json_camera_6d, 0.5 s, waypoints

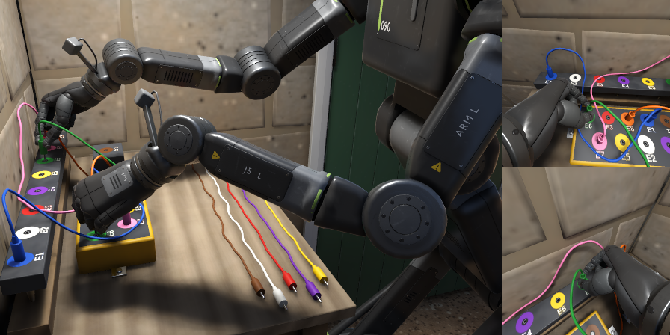R -414 -56 882, -33 93 -15, -85 -23 48, 2, tips 15 35 125, 16 59 126, 6 45 65, -10 42 57, -22 41 52. L -255 75 717, -40 53 75, 79 -23 58, 2, tips 16 -35 125, 16 -59 126, 7 -44 65, -10 -42 57, -22 -42 52. Base. Camera 460, 2 -91 -41
{"right": {"position": [-0.414, -0.056, 0.882], "rotation": [-0.415, -0.284, -0.864, -0.846, -0.228, 0.481], "gripper": 0.002, "thumb": [0.015, 0.035, 0.125], "index": [0.016, 0.059, 0.126], "middle": [0.006, 0.045, 0.065], "ring": [-0.010, 0.042, 0.057], "little": [-0.022, 0.041, 0.052]}, "left": {"position": [-0.255, 0.075, 0.717], "rotation": [-0.475, -0.819, 0.322, 0.785, -0.230, 0.575], "gripper": 0.002, "thumb": [0.016, -0.035, 0.125], "index": [0.016, -0.059, 0.126], "middle": [0.007, -0.044, 0.065], "ring": [-0.010, -0.042, 0.057], "little": [-0.022, -0.042, 0.052]}, "base": [0.000, 0.000, 0.000]}

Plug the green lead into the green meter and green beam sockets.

{"right": {"position": [-0.413, -0.049, 0.885], "rotation": [-0.415, -0.284, -0.864, -0.846, -0.228, 0.481], "gripper": 0.000, "thumb": [0.016, 0.043, 0.123], "index": [0.017, 0.050, 0.124], "middle": [0.006, 0.045, 0.065], "ring": [-0.010, 0.043, 0.057], "little": [-0.022, 0.041, 0.052]}, "left": {"position": [-0.255, 0.083, 0.722], "rotation": [-0.475, -0.819, 0.322, 0.785, -0.230, 0.575], "gripper": 0.000, "thumb": [0.016, -0.043, 0.123], "index": [0.016, -0.051, 0.124], "middle": [0.007, -0.044, 0.065], "ring": [-0.010, -0.042, 0.058], "little": [-0.021, -0.041, 0.053]}, "base": [0.000, 0.000, 0.000]}
